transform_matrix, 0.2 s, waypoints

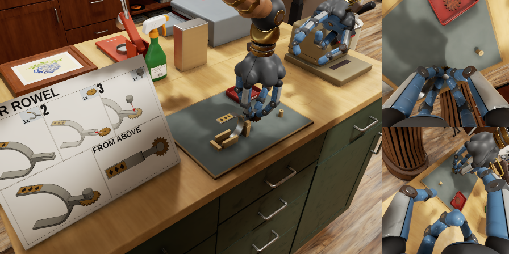R 594 -386 1074, -13 71 -70, 98 18 0, 65, tips 0 -42 179, 109 0 179, 0 42 179, 26 0 113. L 552 -148 980, 0 0 -100, 34 -94 0, 15, tips 0 18 179, 18 0 179, 1 -17 179, -17 0 178. Camera -65 438 1572, 67 -41 -62, -52 -86 0
right matrix: -0.123 0.984 -0.128 0.594 0.686 0.177 0.706 -0.386 0.717 -0.001 -0.697 1.074; gripper: 0.065; thumb: 0.000 -0.042 0.179; index: 0.109 0.000 0.179; middle: 0.000 0.042 0.179; ring: 0.026 0.000 0.113
left matrix: 0.940 0.341 -0.002 0.552 0.341 -0.940 -0.004 -0.148 -0.004 0.003 -1.000 0.980; gripper: 0.015; thumb: 0.000 0.018 0.179; index: 0.018 0.000 0.179; middle: 0.001 -0.017 0.179; ring: -0.017 0.000 0.178

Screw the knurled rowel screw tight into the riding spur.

right matrix: -0.123 0.984 -0.127 0.594 0.686 0.177 0.706 -0.386 0.717 0.000 -0.697 1.074; thumb: 0.000 -0.043 0.179; ring: 0.026 0.000 0.114
left matrix: 0.931 0.366 -0.003 0.551 0.366 -0.931 -0.003 -0.148 -0.004 0.001 -1.000 0.980; gripper: 0.000; thumb: 0.000 0.015 0.177; index: 0.014 0.000 0.177; middle: 0.001 -0.013 0.177; ring: -0.013 0.000 0.176
